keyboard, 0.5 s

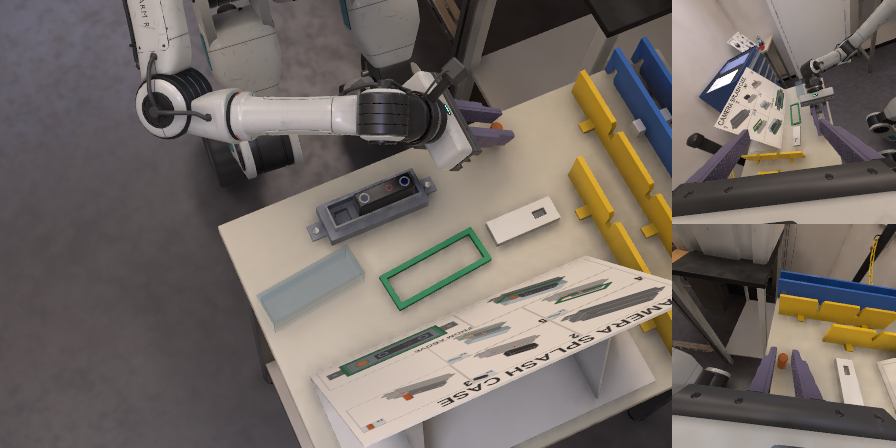R 245 1314 678, 67 68 29, 40 0 -91, 27. L 388 1042 699, -57 54 -62, -54 32 78, 128. Base. Camera 1359, 1 93 37, 100 -1 0

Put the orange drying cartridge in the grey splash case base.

R> a4 r15 s3 x27
